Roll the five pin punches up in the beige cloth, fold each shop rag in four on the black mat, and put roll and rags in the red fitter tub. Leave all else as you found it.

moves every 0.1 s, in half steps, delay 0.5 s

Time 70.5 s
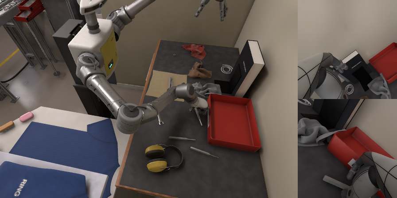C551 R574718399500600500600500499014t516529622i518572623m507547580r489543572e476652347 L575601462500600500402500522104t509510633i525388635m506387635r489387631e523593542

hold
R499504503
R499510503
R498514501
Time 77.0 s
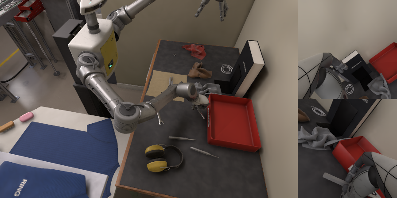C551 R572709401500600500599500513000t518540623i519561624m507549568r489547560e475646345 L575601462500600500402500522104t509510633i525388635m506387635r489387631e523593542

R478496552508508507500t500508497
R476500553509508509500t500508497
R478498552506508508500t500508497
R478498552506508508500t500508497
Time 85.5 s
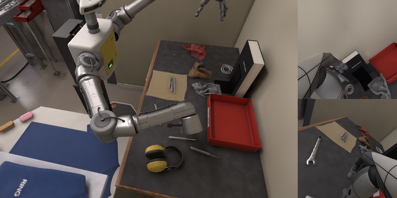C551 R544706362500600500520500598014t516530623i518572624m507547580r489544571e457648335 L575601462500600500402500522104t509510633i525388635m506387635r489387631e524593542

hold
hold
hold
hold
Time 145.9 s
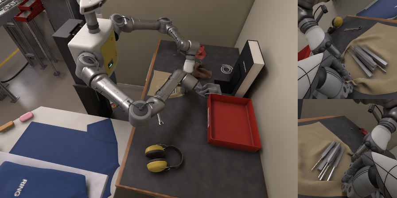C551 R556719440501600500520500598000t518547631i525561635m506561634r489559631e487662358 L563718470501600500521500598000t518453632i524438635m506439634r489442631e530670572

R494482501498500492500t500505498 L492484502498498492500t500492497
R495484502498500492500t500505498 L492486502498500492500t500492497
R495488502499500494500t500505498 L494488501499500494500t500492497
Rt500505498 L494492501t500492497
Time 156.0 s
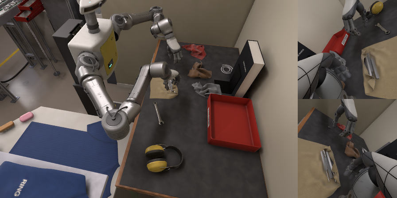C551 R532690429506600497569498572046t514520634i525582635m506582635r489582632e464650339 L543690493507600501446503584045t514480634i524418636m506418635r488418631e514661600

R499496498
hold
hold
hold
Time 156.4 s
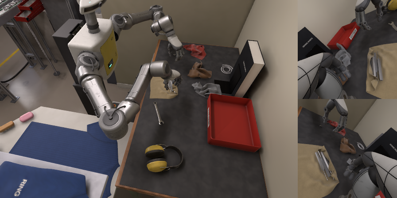C551 R532687427500600500577500563046t514520634i525582635m506582635r489582632e463648338 L544687495501600500433500574045t514480634i524418636m506418635r488418631e515659600

R497498499 B493500500
B479500500
R490496502500500500500 L492496502 B464500500
B453499500
R488492503 B450499500
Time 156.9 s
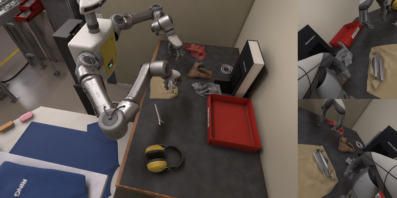C551 R532687426500600500578500562046t514520634i525582635m506582635r489582632e463648338 L544687496500600500431500573045t514480634i524418636m506418635r488418631e515659600

B454499500
B465500500
B481500500
hold
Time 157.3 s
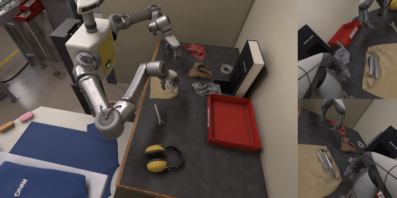C551 R522687429500600500578500562046t514520634i525582635m506582635r489582632e449647340 L534687498500600500432500573045t514480634i524418636m506418635r488418631e501658603

hold
hold
hold
hold
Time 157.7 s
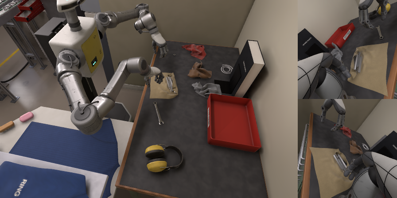C551 R503686433501600500578500562046t514520634i525582635m506582635r489582632e434648344 L514687502500600500432501573045t514480634i524418636m506418635r488418631e486659606

hold
hold
hold
B495500500
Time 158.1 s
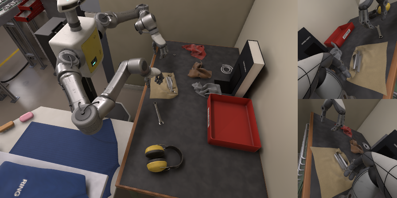C551 R504687432500600500578500562046t514520634i525582635m506582635r489582632e434648344 L516687501500600500432500573045t514480634i524418636m506418635r488418631e486659606

B483500500
B471500500
B468500500
B477499500
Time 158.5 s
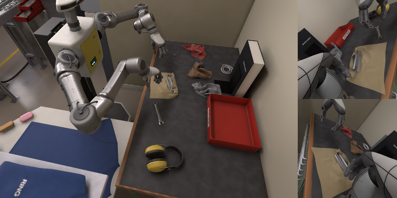C551 R504687432500600500578500562046t514520634i525582635m506582635r489582632e434648344 L516687501500600500432500573045t514480634i524418636m506418635r488418631e486659606

hold
hold
hold
R498498501 L498498501
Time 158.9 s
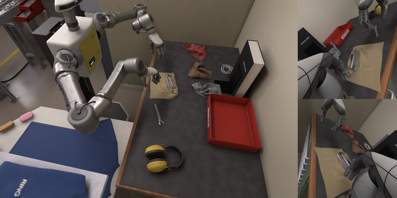C551 R496687434500600500578500562046t514520634i525582635m506582635r489582632e424647346 L507687503500600500432500573045t514480634i524418636m506418635r488418631e476659608

hold
hold
hold
hold
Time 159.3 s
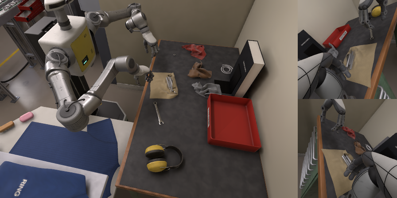C551 R492688434500600500578500562046t514520634i525582635m506582635r489582632e422648346 L504688504500600500432500573045t514480634i524418636m506418635r488418631e474659608

hold
hold
Le499484503
Le496450511
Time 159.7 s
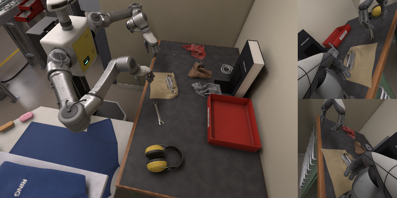C551 R491686435500600500578500562046t514520634i525582635m506582635r489582632e422647346 L502687504500600500432501573045t514480634i524418636m506418635r488418631e474659608

Le495426513
Le493424508
Le491424509
Le490426502
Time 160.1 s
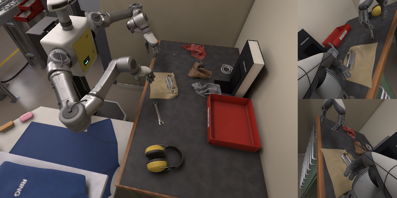C551 R492687435500600500578500562046t514520634i525582635m506582635r489582632e422647346 L503687504500600500432500573045t514480634i524418636m506418635r488418631e474657609

Le491434500
Le491436495
Le492438493
Le493444490
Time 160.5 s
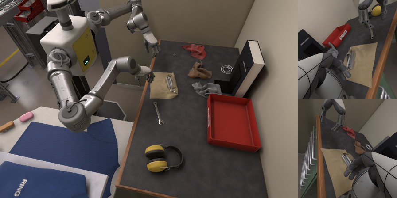C551 R492687435500600500578500562046t514520634i525582635m506582635r489582632e422647346 L503687504500600500432500573045t514480634i524418636m506418635r488418631e472641611

Le493444485
Le493444484
Rt500497500i500503500m500503500r500503500 L497498499t500502500i500498500m500498500r500498500e495454485
R496502502501502497500t499494500i500506500m500506500r500506500 L495502498498498496500t499505500i500495500m500495500r500495500e499476489
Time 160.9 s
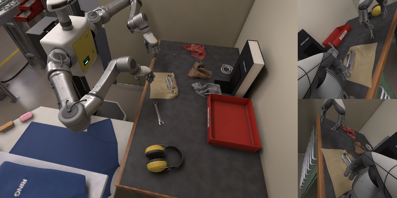C551 R492687435500600500578500562046t514520634i525582635m506582635r489582632e422647346 L503687504500600500432500573045t514480634i524418636m506418635r488418631e470627610

R495508502502506495500t499491500i500509500m500510500r500509500 L495506494496494495500t499508500i500492500m500492500r500491500e504482485
R495514504503510492500t498490500i500511500m500511500r500511500 L493512490494492492500t498510500i500490500m500490500r500490500e504454470
R495518504504512489500t498489500i500511500m500511500r500511500 L489516490495492489500t498511500i500489500m500489500r500489500e502434457
R493520503503514488500t498489500i500511500m500511500r500511500 L486518489494490487500t499509500i500491500m500491500r500491500e509442452
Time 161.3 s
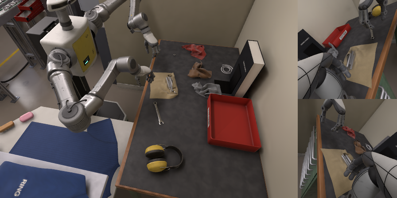C551 R492687435500600500578500562046t514520634i525582635m506582635r489582632e422648346 L503687504500600500432500573046t513480634i524418636m506418635r488418631e468615608

R491524504505516487500t498488500i500511500m500511500r500511500 L485524487492486488500m500494500e518454443
R492526506505516487500t498489499i500510500m500511500r500511500 L485526487492486486500e525460434
R494524507505514487500t498489499i500510500m500511500r500511500 L485524487492488486500e525464429
R495520509505514487500m500508500e495540504 L488518488493490490500e523468430
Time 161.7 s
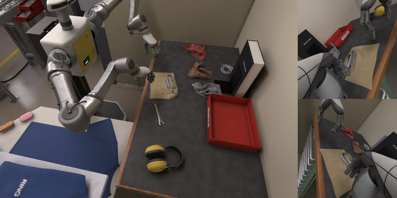C551 R491690436506600502582494557070t512508634i525594635m506594635r489595632e420652345 L502690502506600496428507569067t512491634i524407636m506407635r488406631e468606602

R495518509503512488500i500504500e503464497 L493512490495494494500e520482447
R494514505503508492500e503410492 L496508495497496497500e514496472
Re499432494
hold
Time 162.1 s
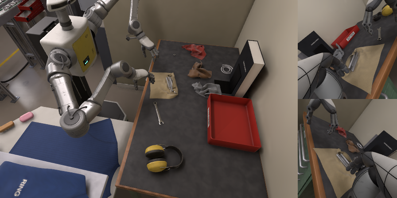C551 R491694436514599504587486547095t510496634i525607635m506607635r489607632e418662345 L500694499516598492423517562078t511496634i524402636m507401635r488401631e472597589

R497498499500500500500
hold
hold
R499502503500502500500 L498504496499498498500
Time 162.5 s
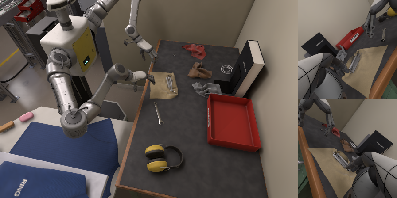C551 R490698437522597505589478540104t509490633i525611635m507613635r489613632e418652344 L500697497521597489422523558079t511496634i524402636m507401635r488401631e475595583

R499508503501506497500e506510504 L499512494497496497500e523526492
R499516503503508497500e506520504 L501520488496494495500e533544496
R499522503502510495500e504534505 L502526486496494495500e537558494
R500526504503514492500e506548508 L502536481495492494500e543570487
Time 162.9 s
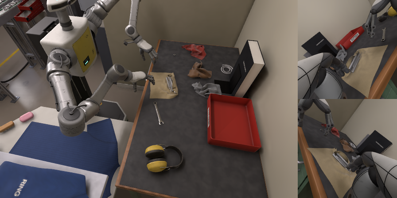C551 R490698437522597505589478540104t509490633i525610636m507613635r489613632e418651344 L500697497521597489422523558079t511496634i524402636m507401635r488401631e474595583

R498530505505516491500 L505540478492488493500e545582479
R498534505505516491500 L504542476491488491500e544590476
R500534504505516491500 L503542477491488489500e539594475
R500532504503518492500 L500542480491486489500e535598475
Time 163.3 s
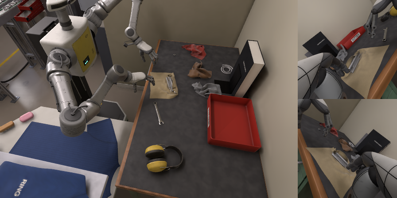C551 R490701438524597505590476536104t509490633i525610636m507613635r489613632e419656345 L500700495523597488420526554079t511496634i524402636m507401635r488401631e480603581

R501530506503518492500 L501538482492486486500e529600478
R502530505504516489500 L498532486493488484500e523596483
R504532505504514489500 L495528489493490484500e516582477
R508534503502510486500 L494522492493490484500e509580481
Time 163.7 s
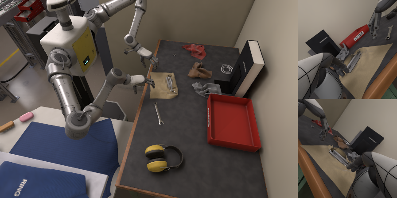C551 R491708439531595505592469524104t509490633i525610636m506613635r489613632e420668347 L502709490529594485418533546079t511496634i524402636m507401635r488401631e490621576

R511534504501508484500 L496520495493490484500e503582488
R512530503501506484500 L497518497495492485500e501568488
R511522504500506487500 L495514498496492486500e503546479
R505518502500504491500 L497510497496494491500e500536487
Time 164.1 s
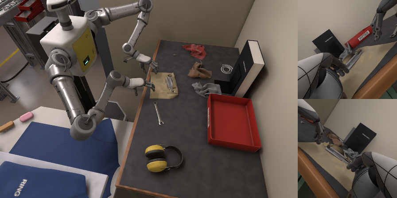C551 R492714439538593504592462511104t509490633i525610636m506613635r489613632e420680351 L502717486540590483417543536079t511496634i524402636m507401635r488401631e495641572

R504510500499502494500 L497506499498496495500e496532502
R501504502500502496500 L496502502498498496500
hold
hold
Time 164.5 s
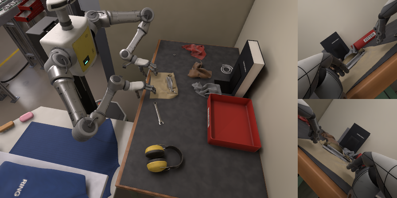C551 R496722440549587503587451504104t509490633i525610636m506613635r489613632e418690354 L502721485552584483421555527079t511496634i524402636m507401635r488401631e495655568

hold
Le495514513
Le485542529
Le475564542
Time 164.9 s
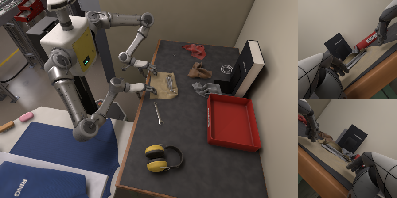C551 R496723440551586502586449503104t509490633i525610636m506613635r489613632e417693355 L502722485555582482422557525079t511496634i524402636m507401635r488401631e495660568

L499500503e469572543
Le466572542
Le462574537
L498498501e459574534
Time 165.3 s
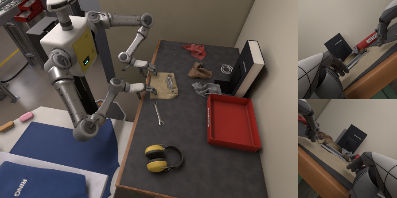C551 R496723440551586502586449503104t509490633i525610636m506613635r489613632e417692355 L502722484554582483422557525079t511496634i524402636m507401635r488401631e493664571

Le469552523
hold
hold
hold
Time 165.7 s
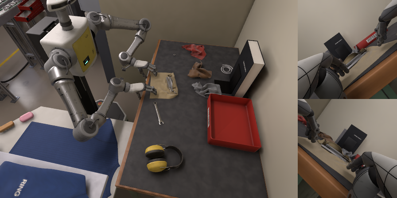C551 R496723440551586502586449503104t509490633i525610636m506613635r489613632e417693355 L502722485554582483422557525079t511496634i524402636m507401635r488401631e486679580

R498504501 L498504501
R496510502 L496508502
R496512502 L496510502
R496510502 L496510502
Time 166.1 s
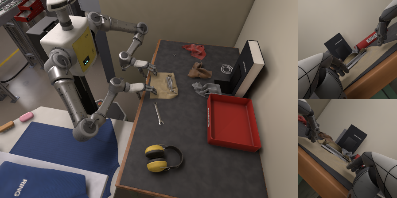C551 R496723440551586502586449503104t509490633i525610636m506613635r489613632e417692355 L502722485554582483422557525079t511496634i524402636m507401635r488401631e482686583

L498508501
L498502501
hold
hold
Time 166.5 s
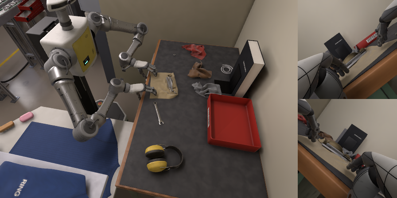C551 R496725440551586502586449503104t509490633i525610636m506613635r489613632e417694356 L502724485555582482422557525079t511496634i524402636m507401635r488401631e482687583

hold
R497502499 L498500501
R497504499
R498504501 L498500501
R498502501 L498500501
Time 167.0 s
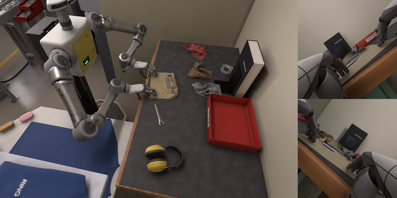C551 R496726440551586502586449503104t509490633i525610636m506613635r489613632e416694356 L502725485555582482422557525079t511496634i524402636m507401635r488401631e481688583

R498504501 L498502501
R498504501i500502499 L498504501
L498504501
hold
L500502500
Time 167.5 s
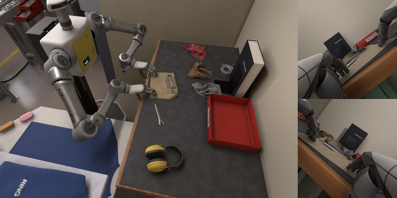C551 R496727440552586502586448503104t509490633i525611635m506613635r489613632e416695356 L502725485555582482422557525079t511496634i524402636m507401635r488401631e481688583

Rm500499500 Li501501500
Lm500501500
hold
R498504501i500502499
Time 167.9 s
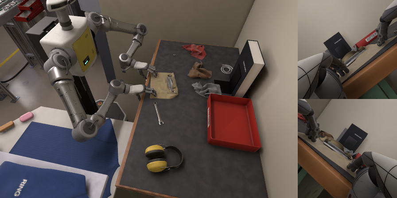C551 R496727440552585502585448503104t509490633i525612635m506613635r489613632e415695356 L502726485555582482422558525079t511496634i524401636m507401635r488401631e481688583

R496504502 L496502500i500502500
R492502502 L494502501
R488502503 L492504502500502500500m500502500
R484502503499502503500m500499501 L488504503
R482504504 L486502504501502502500i500503500
R482504504499502503500 L488504503m500503500
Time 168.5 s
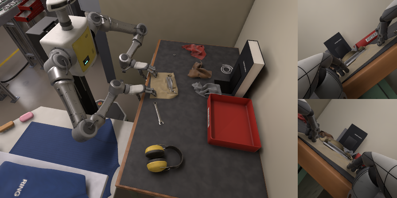C551 R496727440552585502585448503104t509490633i525612635m506613635r489613632e415695356 L502726485555582482422558525080t511496634i525400635m507401635r488401631e481689583

R482504504i501500500 L488504503501502502500i500504500
R482504504501502502500m500497500 L488504503m500504501
R482504504501504502500 L488504503501502502500i499505501
R482504504m500496501 L487504501m499505500
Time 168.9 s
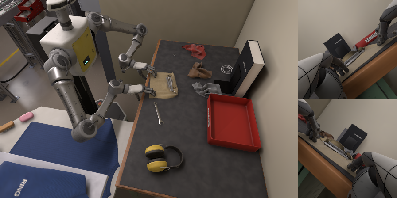C551 R493727440552585502585448502104t509490633i524613635m507614635r489613632e414697356 L500726485555581481423558525080t511496634i525400635m507400635r488401631e480689583

R482504504499502503500m500495501 L488504503501502502500m499506500
R482504504499502503500 L488504503i500506501m499507500
R482504504 L486504504501502502500
R482506504499502503500m499494501 L486504504i500507501m500507500
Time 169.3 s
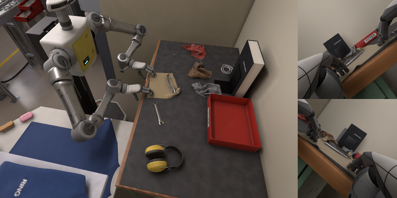C551 R490727441552585501585448500104t509490633i525614634m507615635r489613632e413699357 L498726485555581481423558526081t511496634i525400635m507399636r488401631e480690584

R482506504i500500499 L488504503501502502500
R482504504501502502500 L487504501
R482504504501504502500m500493501 L487504501502502504500
R482506504 L486504504
